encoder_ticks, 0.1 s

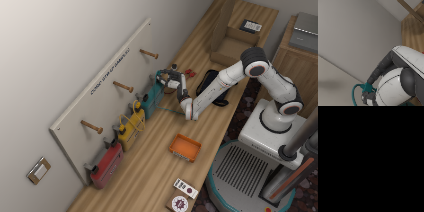R joints -36 36 117 98 -94 93, 704 164 242, 100 10 -1, 10 -99 -2, 10, tips 21 45 176, 22 88 179, 9 64 89, -14 61 80, -31 59 72. Torso joints 541. Camera 114 1022 1368, 34 -48 -81, -82 -57 0
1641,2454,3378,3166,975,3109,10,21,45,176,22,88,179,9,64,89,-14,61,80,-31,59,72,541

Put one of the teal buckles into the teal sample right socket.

1640,2463,3375,3166,973,3117,0,25,75,166,28,56,167,9,63,91,-15,60,80,-30,59,73,541
